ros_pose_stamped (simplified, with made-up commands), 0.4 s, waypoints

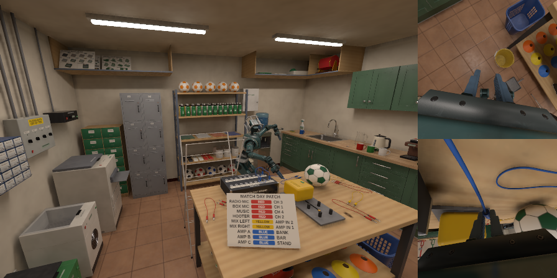R 461 -783 89, 68 -22 -70, 28 96 -3, 13. L 407 203 239, 43 -4 -90, -9 -100 0, 32. Base. Camera 432 -2506 862, -39 89 -23, 92 39 -1
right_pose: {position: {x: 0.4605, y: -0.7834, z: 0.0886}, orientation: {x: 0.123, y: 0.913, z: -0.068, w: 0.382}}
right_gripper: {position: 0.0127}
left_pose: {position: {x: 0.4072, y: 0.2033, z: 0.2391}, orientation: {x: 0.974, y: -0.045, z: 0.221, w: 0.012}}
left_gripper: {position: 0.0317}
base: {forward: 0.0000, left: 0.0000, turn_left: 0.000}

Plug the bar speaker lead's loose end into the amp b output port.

right_pose: {position: {x: 0.4658, y: -0.7703, z: 0.1486}, orientation: {x: -0.070, y: 0.923, z: -0.175, w: 0.337}}
right_gripper: {position: 0.0000}
left_pose: {position: {x: 0.4068, y: 0.2032, z: 0.2390}, orientation: {x: 0.974, y: -0.045, z: 0.221, w: 0.012}}
base: {forward: 0.0000, left: 0.0002, turn_left: 0.000}
